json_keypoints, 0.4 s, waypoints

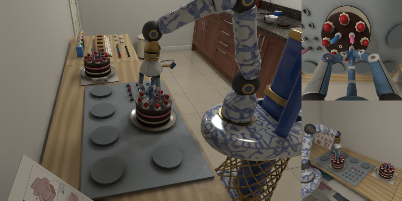R 457 -59 167, 1 0 -100, 49 87 1, 6, tips 0 -12 146, 10 5 146, -9 5 146. Base. Camera 631 716 645, -19 -82 -55, -98 21 2
{"arm": {"points": [455.1, -58.6, 286.7, 450.4, -69.8, 166.6, 463.1, -47.2, 166.8], "thumb": [0.0, -11.8, 146.0], "index": [10.1, 5.2, 145.8], "middle": [-8.5, 4.8, 146.0]}, "base": [0.0, 0.0, 0.000]}

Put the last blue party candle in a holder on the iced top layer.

{"arm": {"points": [455.2, -58.4, 273.6, 451.9, -67.0, 153.6, 461.6, -49.6, 153.7], "thumb": [1.0, -8.5, 144.7], "index": [4.1, 2.2, 142.7], "middle": [-2.3, 1.9, 142.9]}, "base": [0.0, 0.6, 0.000]}
